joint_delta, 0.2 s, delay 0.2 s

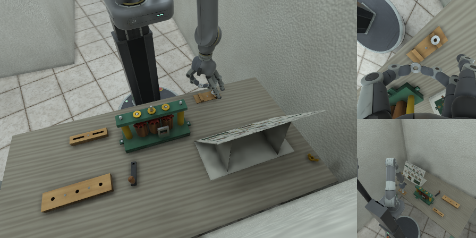R joints -29 44 -3 125 9 13 -25, 428 186 100, 0 1 -100, 80 60 1, 21, tips 0 -25 158, 30 105 171, 0 20 160, -30 108 171. Torso joints 878. Base. Camera 976 -217 781, -50 25 -83, 45 89 0

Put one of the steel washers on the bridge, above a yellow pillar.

R500365428545494616479485t500506497i500493504m500493497r500499501 B500500500
